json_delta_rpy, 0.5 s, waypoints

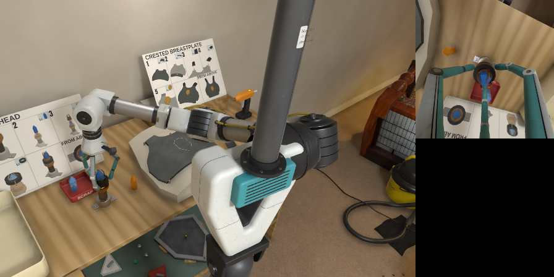R 549 201 919, 0 0 -100, -2 100 0, 57, tips 0 -35 199, 30 17 200, -31 18 200. Camera -388 365 1800, 67 -44 -60, -50 -86 7

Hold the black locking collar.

{"arm": {"position": {"x": 0.3, "y": -0.1, "z": -0.5}, "rotation": {"roll": 0.1, "pitch": 0.0, "yaw": 68.4}, "grip": 0.34, "thumb": {"thumb_x": 0.0, "thumb_y": -1.0, "thumb_z": 0.0}, "index": {"index_x": 1.2, "index_y": 0.5, "index_z": 0.0}, "middle": {"middle_x": -0.1, "middle_y": 0.1, "middle_z": 0.0}}}
